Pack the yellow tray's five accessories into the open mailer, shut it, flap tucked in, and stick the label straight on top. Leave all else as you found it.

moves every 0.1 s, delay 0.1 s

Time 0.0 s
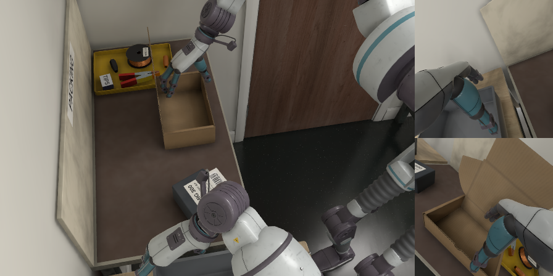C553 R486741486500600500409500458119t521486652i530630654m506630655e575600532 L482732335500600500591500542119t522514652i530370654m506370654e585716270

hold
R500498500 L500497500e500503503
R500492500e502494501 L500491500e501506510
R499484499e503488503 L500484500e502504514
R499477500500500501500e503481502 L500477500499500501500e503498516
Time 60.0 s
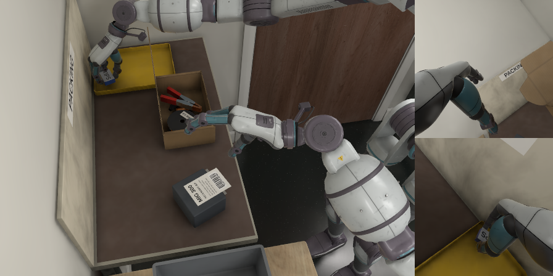C553 R412757513495600497420494441020t521528653i523583654m509554589e546692527 L506693396429571506570571494119t522514652i530370654m506370654e633719309

R542482522m500500496
R546491523499499500500e545509537
R547492525499499500500t503522495m500500496e546509533
R548493525500499499500e546504532
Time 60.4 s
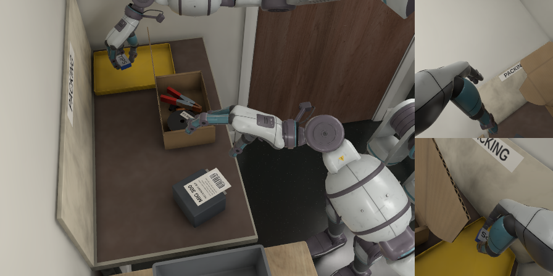C553 R429747522494600497422494438020t520528653i523583655m509554584e563693545 L507693396429571506570571494119t522514652i530370654m506370654e633719309

R547492524m500500496e544499530
R548491519500499499500e545504522
R551491514499498499500e546506519
R552490505500494498500t504522495m500502499e542502518
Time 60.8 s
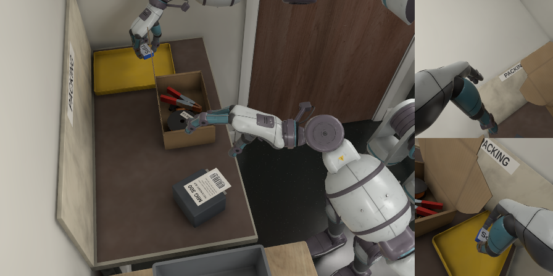C553 R449744532494600497422494437020t520528653i523583655m509554580e582695557 L507692396429570506570571494119t522514652i530370654m506370654e633719309

R551488495502488497500
R547486482502484496500
R544489473502484496500
R535492463501488497500
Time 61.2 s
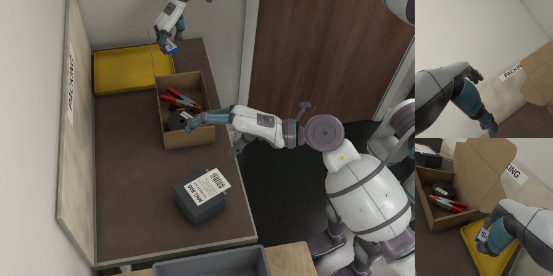C553 R471739530497600499432497427021t521528653i523583655m509556579e598695564 L507692396429570506570571494119t522514652i530370654m506370654e633719309

R525496455500493497500
R514500449500496498500
R506503446
R501504445
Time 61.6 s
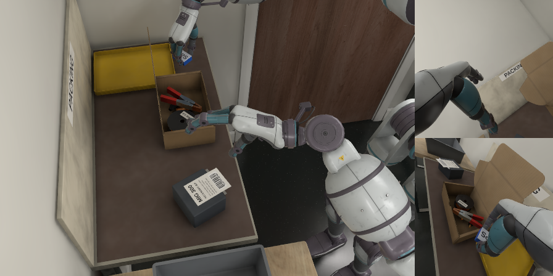C553 R483737512499600500442500419021t521528653i523583655m509556579e602696564 L507693396429570506570571494119t522514652i530370654m506370654e633719309

R500504446
R500504446
R500505446499499500500
R500504446e481514481
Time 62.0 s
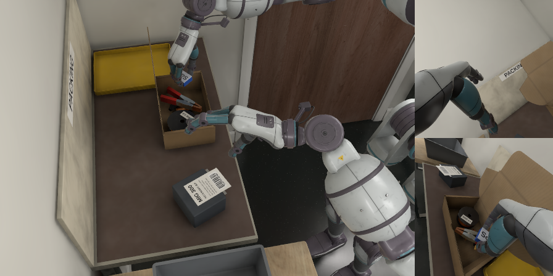C553 R483739488500600501442500418021t521528653i523583655m509556579e596699560 L507693396429571506570571494119t522514652i530370654m506370654e633719309

R500504447e481516478
R501504453e484515479
R501503463e487512482
R500501478e492507488
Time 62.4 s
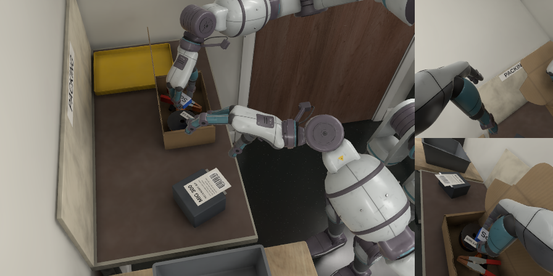C553 R483740466500600500443500418021t521528653i523583655m509556579e587704552 L507693396429571506570571494119t522514652i530370654m506370654e633719309

R500500492
hold
R501501501
R500501500
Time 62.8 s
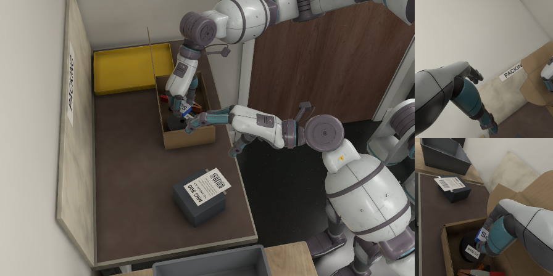C553 R483741460500600500443500418021t521528653i523583655m509556579e586706549 L507693396429571506570571494119t522514652i530370654m506370654e633719309

R500516501
R500535502
R501537502
R500525501
